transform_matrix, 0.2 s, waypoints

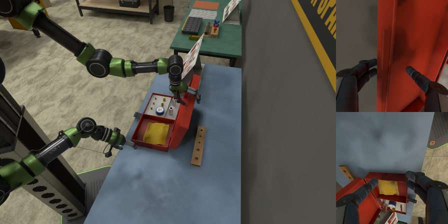R 359 -132 133, 37 12 -92, -80 54 -25, 59, tips 0 -39 146, 12 37 146, -12 38 147. L 733 -20 219, 57 -35 -74, -63 39 -67, 60, tips 0 39 146, 12 -38 147, -12 -38 147. Base. Camera 393 -686 947, 20 65 -74, 95 -30 0
right matrix: -0.468 -0.801 0.374 0.359 -0.831 0.543 0.123 -0.132 -0.301 -0.253 -0.919 0.133; gripper: 0.059; thumb: 0.000 -0.039 0.146; index: 0.012 0.037 0.146; middle: -0.012 0.038 0.147
left matrix: -0.527 -0.632 0.567 0.733 -0.850 0.394 -0.351 -0.020 -0.002 -0.667 -0.745 0.219; gripper: 0.060; thumb: 0.000 0.039 0.146; index: 0.012 -0.038 0.147; middle: -0.012 -0.038 0.147
base: 0.000 0.000 0.000

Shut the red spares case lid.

right matrix: -0.471 -0.796 0.380 0.358 -0.824 0.550 0.132 -0.132 -0.314 -0.251 -0.916 0.133; thumb: 0.000 -0.039 0.145; index: 0.012 0.038 0.146
left matrix: -0.526 -0.593 0.610 0.707 -0.850 0.371 -0.373 -0.004 -0.005 -0.715 -0.699 0.221; gripper: 0.055; thumb: 0.000 0.036 0.145; index: 0.012 -0.036 0.147; middle: -0.012 -0.036 0.147
base: 0.000 0.000 -0.001
